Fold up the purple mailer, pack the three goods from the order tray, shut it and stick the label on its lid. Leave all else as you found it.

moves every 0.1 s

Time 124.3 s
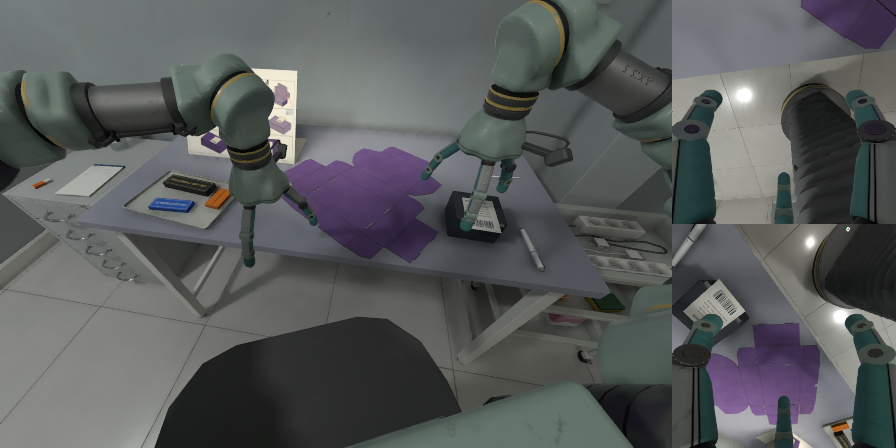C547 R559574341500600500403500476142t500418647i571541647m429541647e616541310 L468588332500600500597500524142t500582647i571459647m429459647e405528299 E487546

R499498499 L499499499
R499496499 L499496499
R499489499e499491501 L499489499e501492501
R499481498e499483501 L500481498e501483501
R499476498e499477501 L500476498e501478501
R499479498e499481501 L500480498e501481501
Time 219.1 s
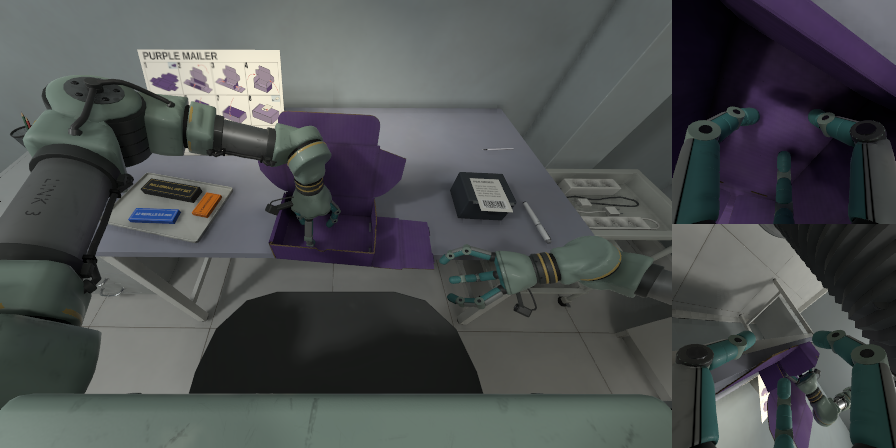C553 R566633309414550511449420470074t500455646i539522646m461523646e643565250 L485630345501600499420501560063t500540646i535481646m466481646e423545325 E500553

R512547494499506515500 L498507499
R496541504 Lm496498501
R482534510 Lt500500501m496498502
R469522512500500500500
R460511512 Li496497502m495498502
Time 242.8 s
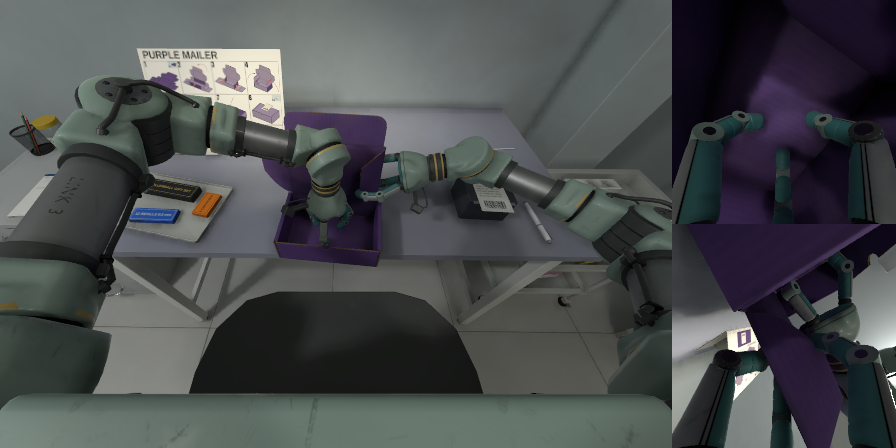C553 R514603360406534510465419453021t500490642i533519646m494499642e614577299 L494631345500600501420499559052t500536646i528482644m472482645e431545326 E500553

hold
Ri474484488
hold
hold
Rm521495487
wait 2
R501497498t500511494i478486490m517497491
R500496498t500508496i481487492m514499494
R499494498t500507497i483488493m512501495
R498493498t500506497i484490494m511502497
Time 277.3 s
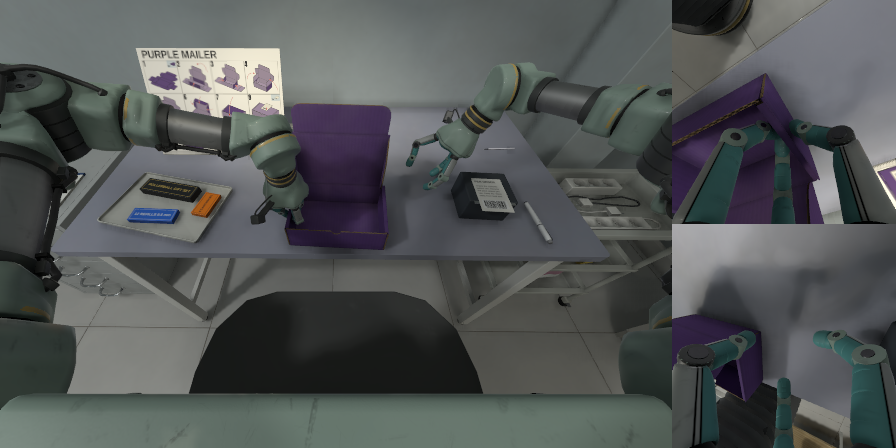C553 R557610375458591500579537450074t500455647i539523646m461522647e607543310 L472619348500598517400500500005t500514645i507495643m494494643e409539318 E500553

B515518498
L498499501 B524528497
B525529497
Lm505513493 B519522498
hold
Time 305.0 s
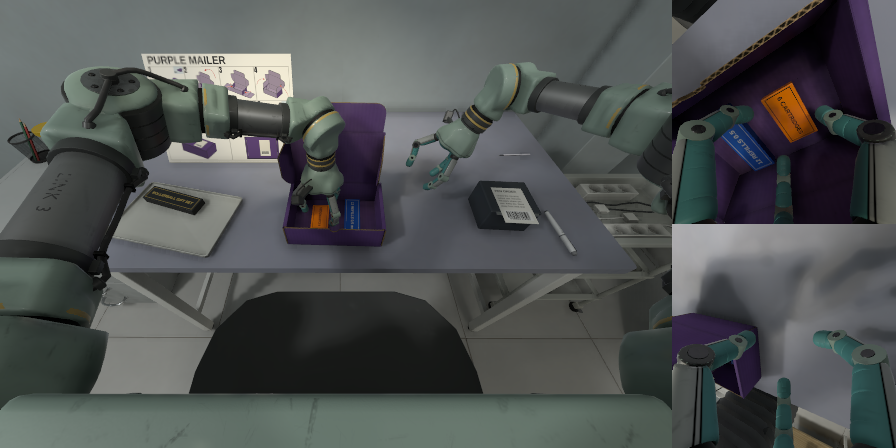C553 R557610375458591500579537450074t500455647i539523646m461522647e607543309 L491622354500600500400500503078t500548646i541477646m460476646e430541324 E500553

L482453477500503500500
L470467466500507500500
L457482460499510500500
L450490462499513500500
L443495474499516500500
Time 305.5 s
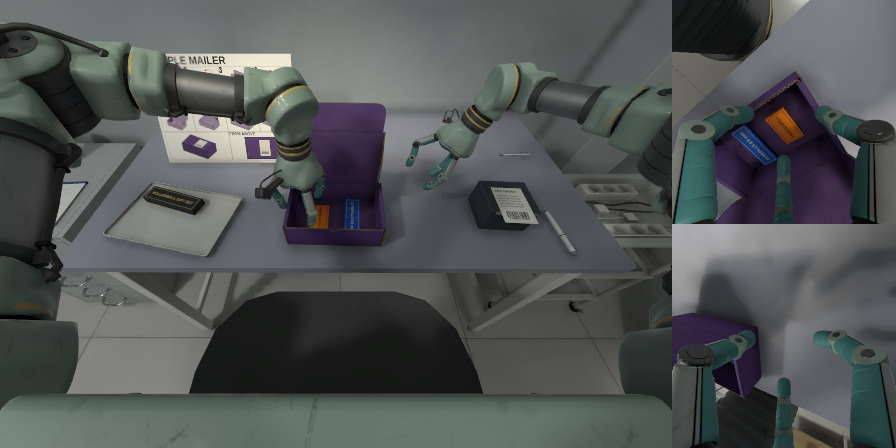C553 R556610375458591500579537450074t500455647i539523646m461522647e607543310 L481606343500600500401500511078t500548646i541477646m460476646e414531319 E500553

L438496488500518500500
L435497501500520501500
L434497508500520501500
L434497513499519501500
L435497517499517500500
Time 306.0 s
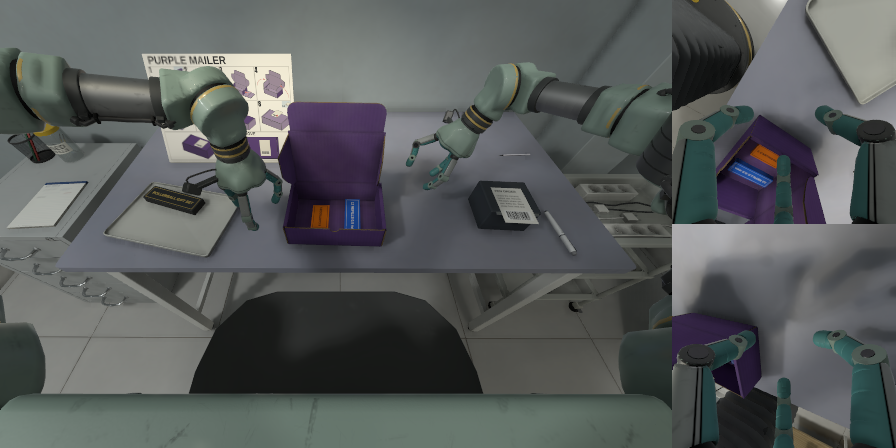C553 R557610375458591500579537450074t500455647i539523646m461522647e607543310 L452605341500600500408500540078t500548646i541477646m460476646e392529306 E500553

L436497521500515500500
L437497523500513500500e478498480
L438496524500512501500e483499484
L438497524500511501500e487500487
L439497525500511501500
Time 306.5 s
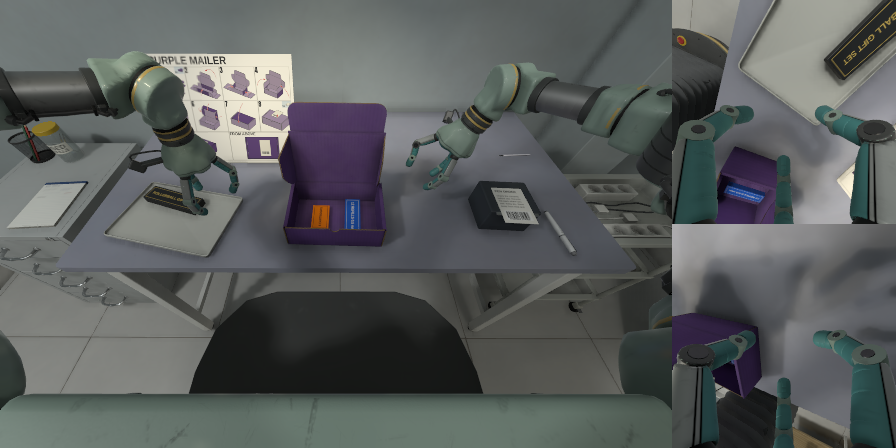C553 R557610375458591500579537450074t500455647i539523646m461522647e607543310 L424605351501600500418501558078t500548646i541477646m460476646e381529297 E500553

L438497525500511501500
L439496525501511501500
L438497524501511500500
L439497524500511500500
L442497523500510500500
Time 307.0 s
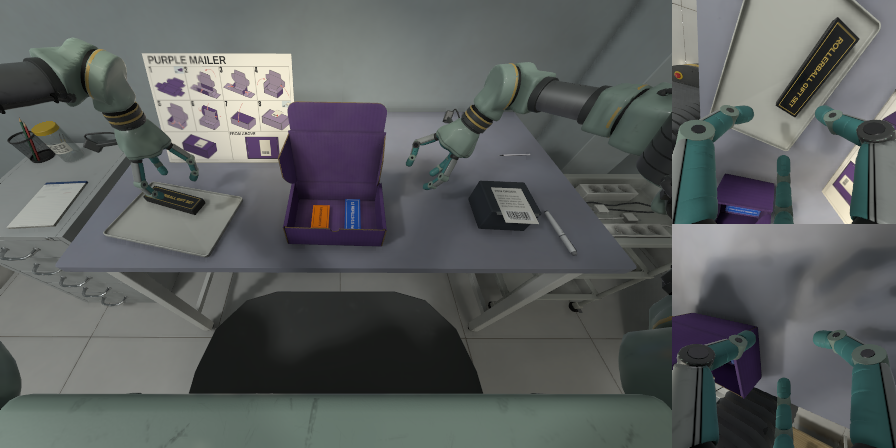C553 R557610375458591500579536450074t500455647i539523646m461522647e607543310 L397604362501600500428501570078t500548646i541477646m460476646e379531294 E500553

L460497516500507501500
L480498508501504501500
hold
hold
L501498498
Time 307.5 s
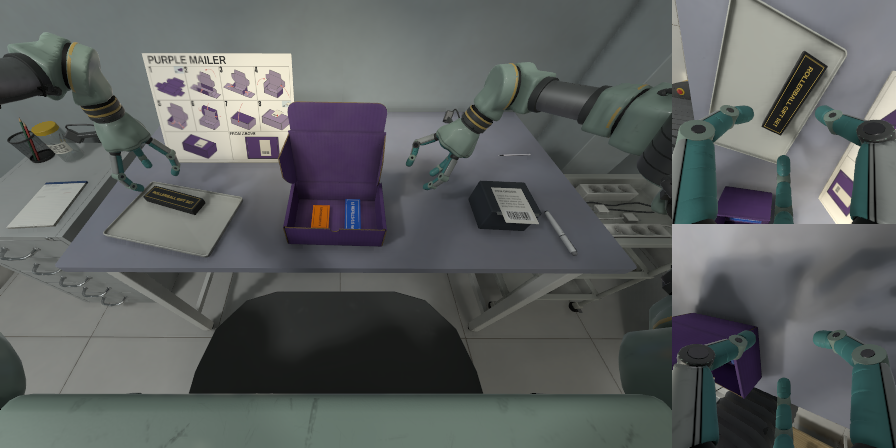C553 R557610375458591500579536450074t500455647i539523646m461522647e607543310 L387604366500600500433500574078t500548646i541477646m460476646e380532296 E500553

hold
hold
hold
L502498498
hold
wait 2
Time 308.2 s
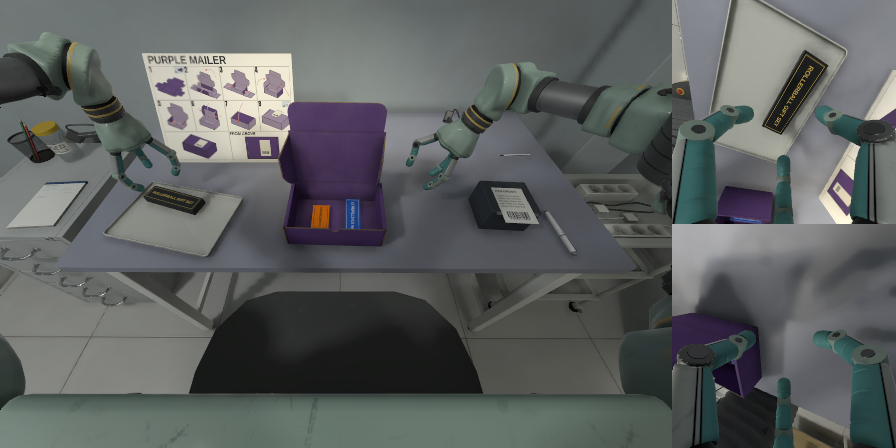C553 R557610375458591500579536450074t500455647i539523646m461522647e607543310 L387603366500600500433500574078t500548646i541477646m460476646e380532296 E500553

B501501500
B505506500
B512513500
B515516500
B511511500
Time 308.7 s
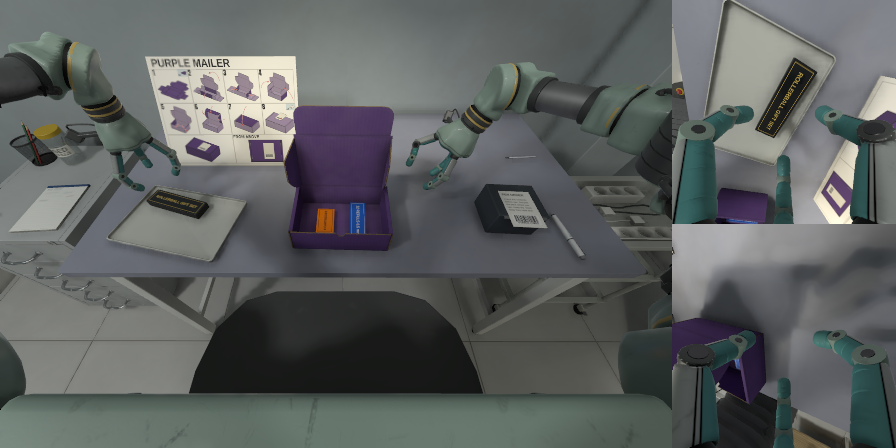C553 R557610375458591500579536450074t500455647i539523646m461522647e608543309 L387604366500600500433500574078t500548646i541477646m460476646e381532296 E500553

hold
hold
L506492494
hold
hold
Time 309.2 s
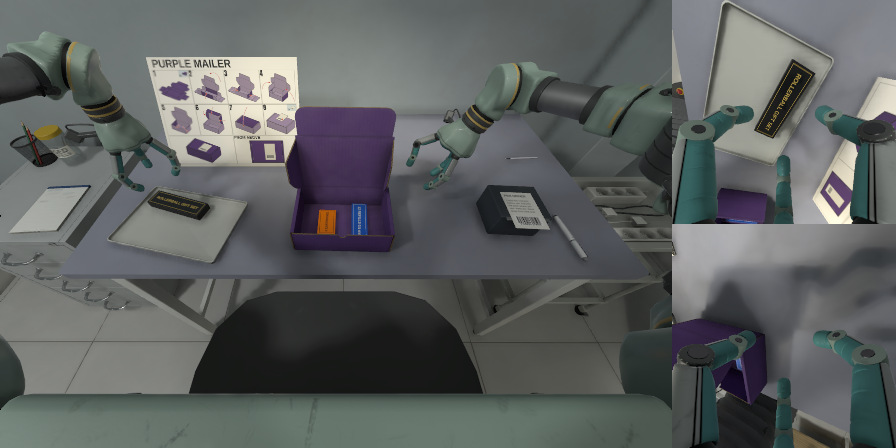C553 R557610375458591500579537451074t500455647i539523646m461522647e607543310 L387603366500600500433500574078t500548646i541477646m460476646e379532297 E500553

hold
hold
hold
hold
hold
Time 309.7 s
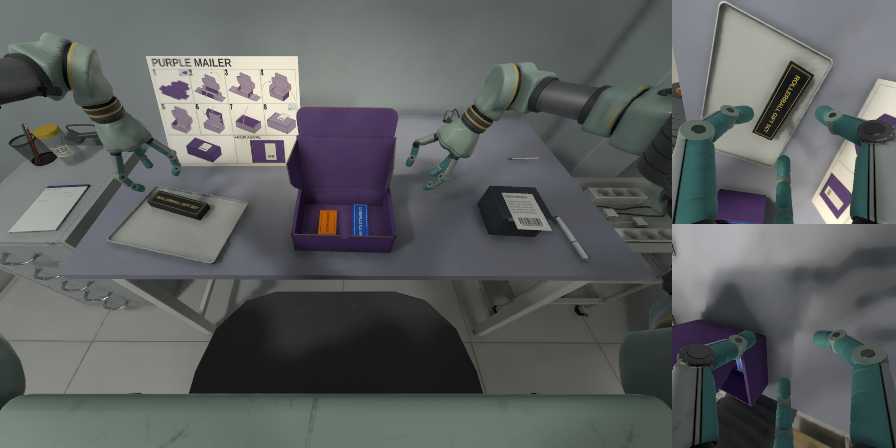C553 R557610375458591500579536450074t500455647i539523646m461522647e607543310 L387603366500600500433500574078t500548646i541477646m460476646e380532296 E500553

hold
L505510499t500502500i502499500m497499500
L509521499
L513530498
L514531498
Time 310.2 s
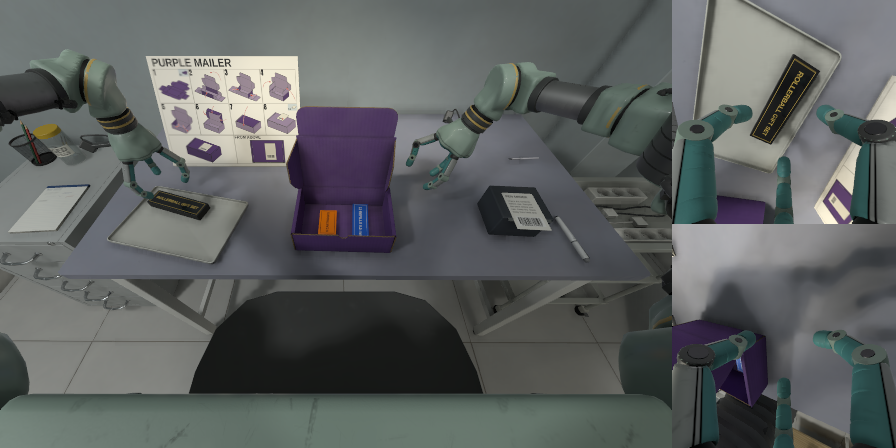C553 R557610375458591500579536450074t500455647i539523646m461522647e607543310 L390611366500600500433500574082t500550646i542476646m457475646e380535297 E500553

L514532498
L513531498
L509529498
L505525499
L502524499
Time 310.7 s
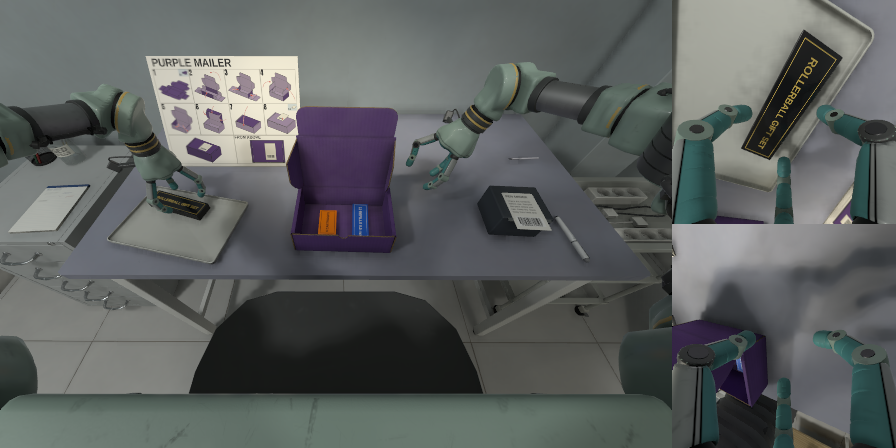C553 R557610375458591500579536450074t500455647i539523646m461522647e607543310 L394624366500600500433500574082t500550646i542476646m457475646e381542299 E500553

L501522499
L501515498
hold
hold
hold
Lt500496500i496502500m504502500
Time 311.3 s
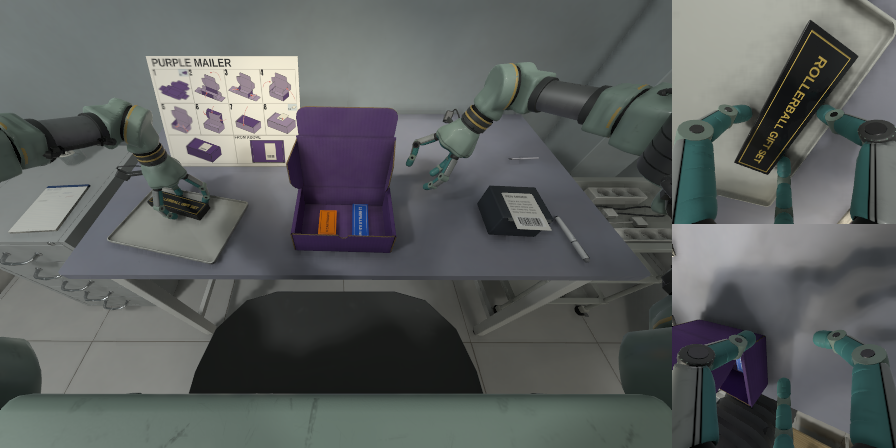C553 R557610375458591500579536450074t500455647i539523646m461522647e607543310 L394629366500600500433500574082t500550646i542476646m457475646e381546300 E500553

Lt500488500i489506500m511506500
Lt500488500
Lt500488500i490506500m510506500
Lt500499500i501499500m510506500
Lt500498500i495503499m503501500
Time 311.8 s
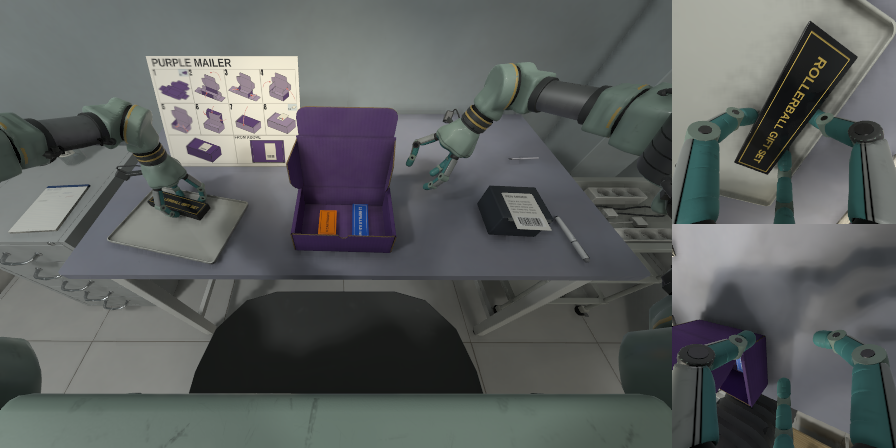C553 R557610375458591500579536450074t500455647i539523646m461522647e607543310 L394629366500600500433500574062t500539647i537479647m468483647e381545300 E500553

Lt500495499i490506498m505501499
L500499499t500492498i486508497m508503497
Lt500492498
Lt500490498i485509496m511505497
L501496499t500491498m510503498
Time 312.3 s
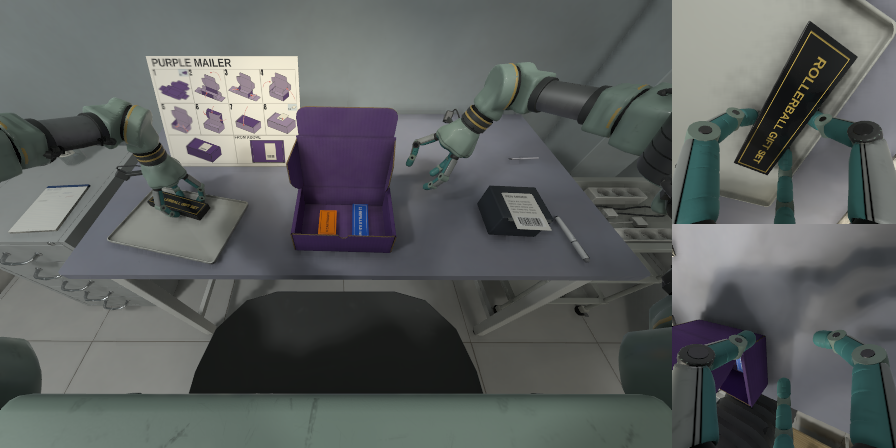C553 R557610375458591500579536450074t500455647i539523646m461522647e607543310 L394629366500600500433500574058t500536646i535479647m470485645e382546300 E500553

L500485499
L500470499i486510496m508501498
L500455499
L504446497
L515448491500499500500
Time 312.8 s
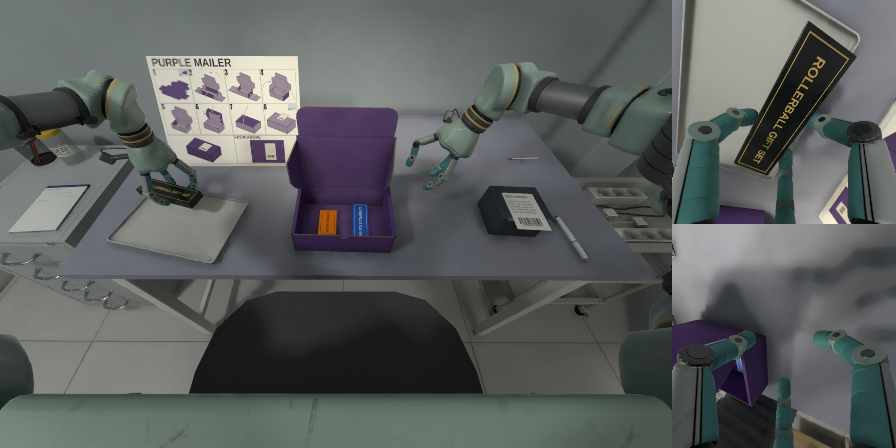C553 R557610375458591500579536450074t500455647i539523646m461522647e607543310 L395615365500600500433500574057t500535646i535479647m470485645e381539298 E500553

L529456484500498500500m509500498
L544472477500497500500
L553485473500497500500
L558494471499497500500e506490503
L559497470499496500500i486511496m509499498
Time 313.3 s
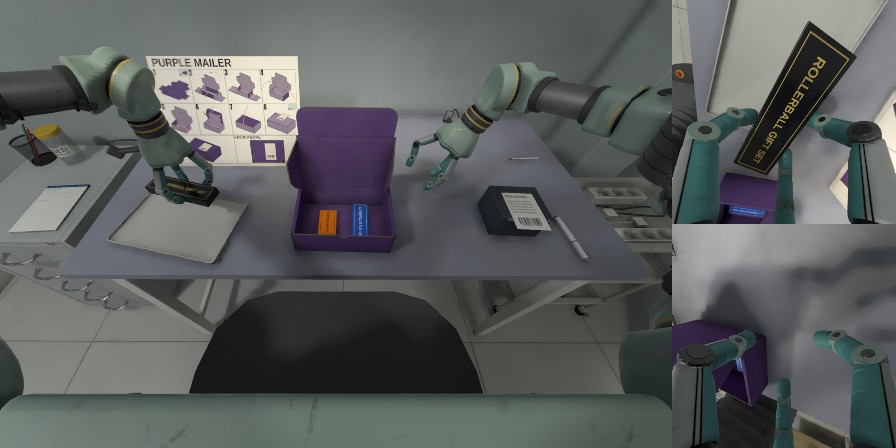C553 R557610375458591500579536450074t500455647i539523646m461522647e607543310 L414605356500600500430500572057t500535646i535479647m471485645e380531295 E500553

L559498470500496500500
L558498470500496500500
L558498470500497499500i485508496m508503498
L558498470500497499500
L559498471500496499500
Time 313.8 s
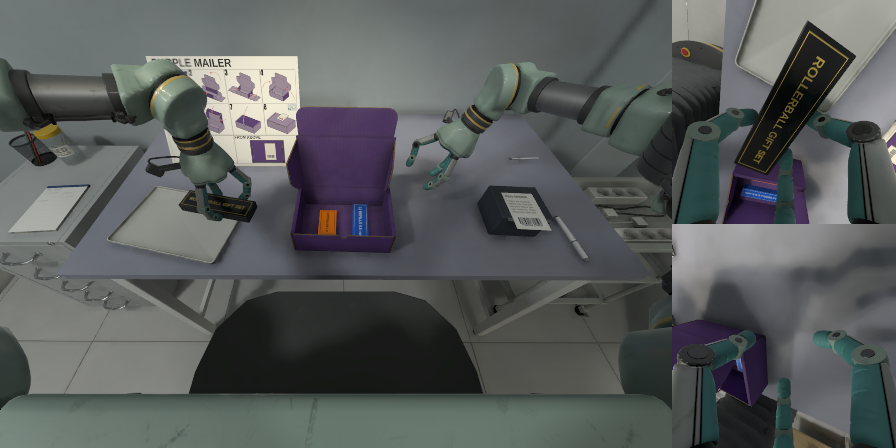C553 R557610375458591500579536450074t500455647i539523646m461522647e607543310 L440605343500600500426500568057t500535646i535479647m470486645e385529300 E500553

L559499473500496500500
L560499477499495500500e536498527
L561499480499494500500e540498528
L561499483500493499500e545500528
L561500487500493499500i486510496m509501498e547503527
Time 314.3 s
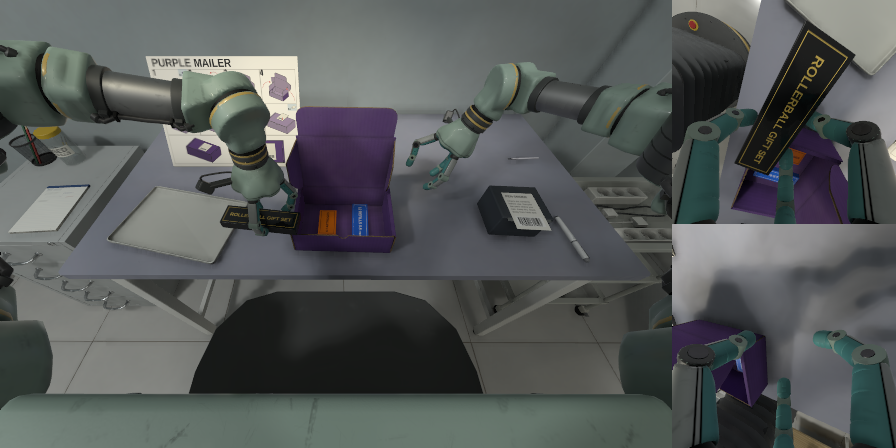C553 R557610375458591500579536450074t500455647i539523646m461522647e607543310 L463605335500600500422500562056t500535646i535479647m470486645e400528311 E500553

L559501493500494499500
L556500500500494500500
L551500509
L547500517500497500500
L543500523500498499500
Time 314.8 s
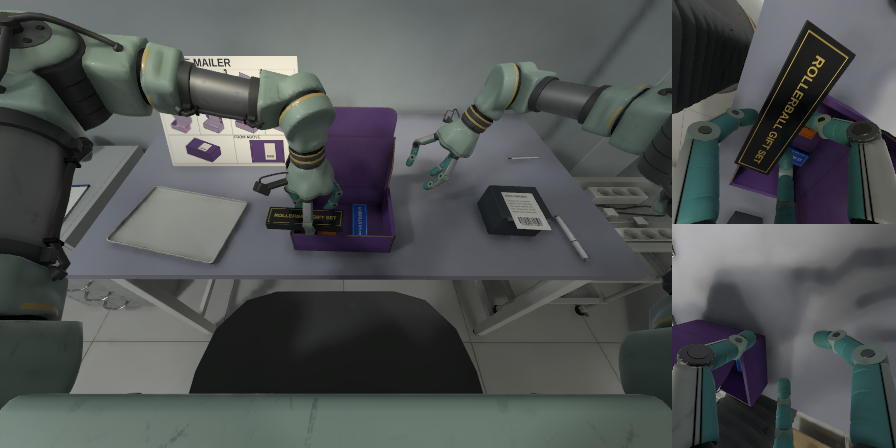C553 R557610375458591500579537450074t500455647i539523646m461522647e607542310 L489606338499600500417500556056t500535646i535479647m471486645e421529321 E500553

L540500526500498499500m509500498
L539500527501498499500
L537502526501498500500
L531512522
L523524516
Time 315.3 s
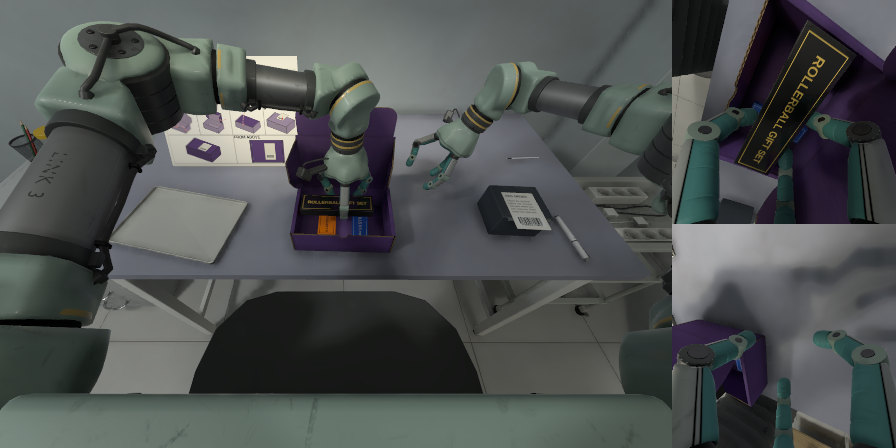C553 R556610375458591500579537450074t500455647i539523646m461522647e606542310 L505608349499600499415500553056t500535646i535479647m471486645e439532324 E500553

L512536509
L505541503501499499500
L500537499
L499529498m510499498
L499515499
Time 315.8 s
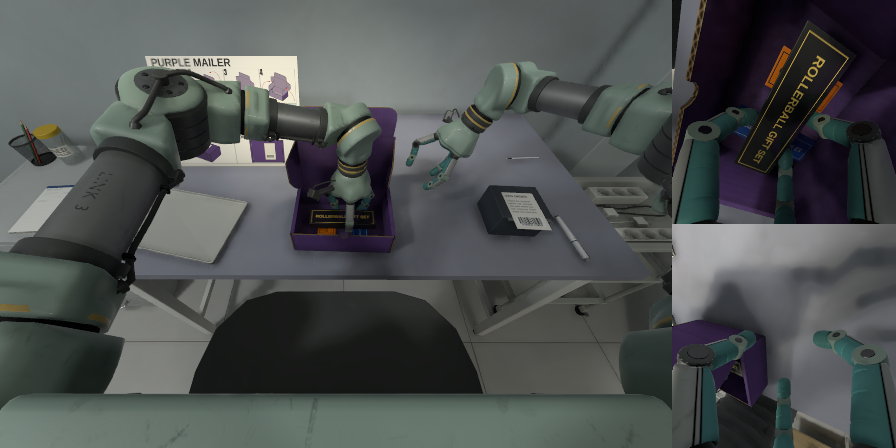C553 R556610375458591500579537450074t500455647i539523646m461522647e607542310 L507624350500600500415500552056t500535646i536479647m471485645e444543326 E500553

L499506499500500500500
L499500499
hold
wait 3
L498498499
hold
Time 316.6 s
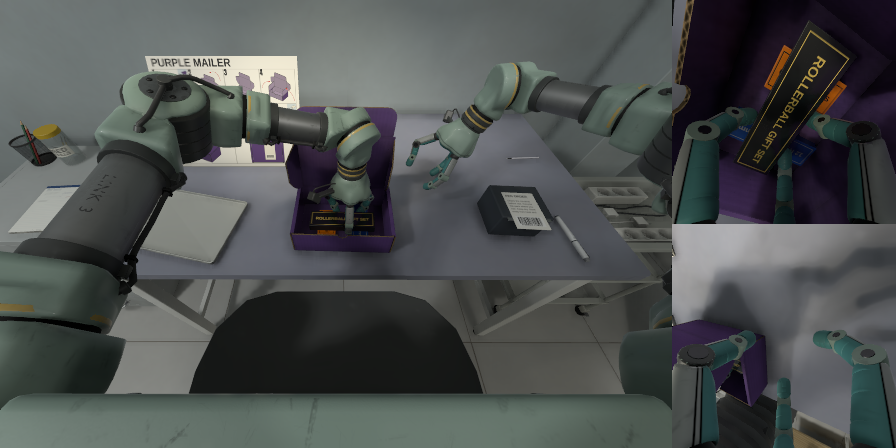C553 R556610375458591500579537450074t500455647i539523646m461522647e607542310 L507625350500600500415500553056t500535646i536479647m471485645e444545326 E500553

hold
hold
Rt500504500i497498500m504498500 Lt500495499i489507498m507500499
Rt500512500i490494500m511494500 Lt500498500i496502500m502500500
Rt500512500i490494500 Lt500501500i501500500m499500500
Rt500513500i490494500m511494500 Lt500502500i501499500m498499500
